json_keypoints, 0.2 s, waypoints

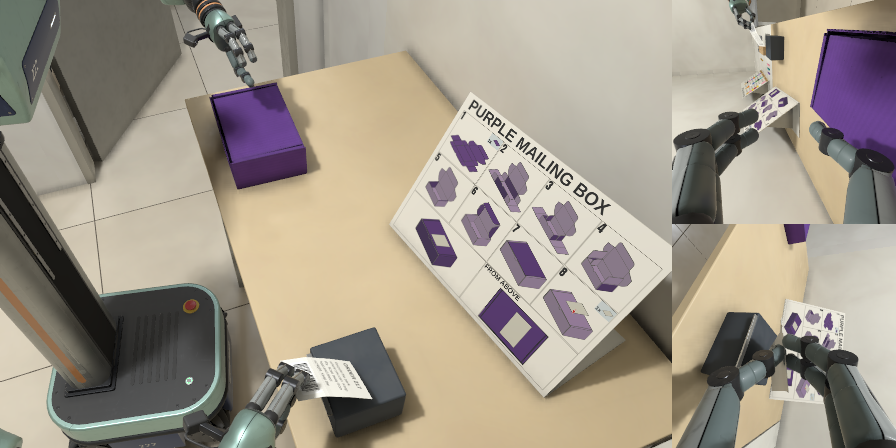R 437 -489 953, 52 78 -35, 19 29 94, 0, tips 0 -6 144, 12 7 146, -12 6 146. L 414 179 995, 39 -87 -32, -4 33 -94, 53, tips 0 35 146, 12 -34 146, -12 -34 147. Base. Camera 450 -796 1623, 10 64 -76, 99 -15 -1
{"right": {"points": [375.2, -582.8, 994.4, 435.2, -491.7, 943.5, 439.0, -485.9, 962.3], "thumb": [0.0, -6.4, 144.3], "index": [11.5, 6.5, 146.3], "middle": [-11.5, 6.4, 146.3]}, "left": {"points": [367.5, 282.4, 1033.1, 412.7, 190.3, 961.0, 415.5, 166.7, 1029.5], "thumb": [0.0, 35.4, 145.7], "index": [11.5, -34.0, 146.4], "middle": [-11.5, -34.4, 146.6]}, "base": [0.0, 0.0, 0.000]}

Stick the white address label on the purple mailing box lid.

{"right": {"points": [379.6, -549.6, 1000.3, 432.5, -456.4, 945.4, 438.0, -450.8, 963.8], "thumb": [0.0, 2.1, 141.0], "index": [11.5, -1.3, 142.8], "middle": [-11.5, -1.3, 142.6]}, "left": {"points": [367.5, 282.4, 1033.0, 412.7, 190.2, 961.2, 415.4, 166.7, 1029.3], "index": [11.5, -33.8, 146.4], "middle": [-11.5, -34.5, 146.2]}, "base": [0.0, -0.1, 0.000]}
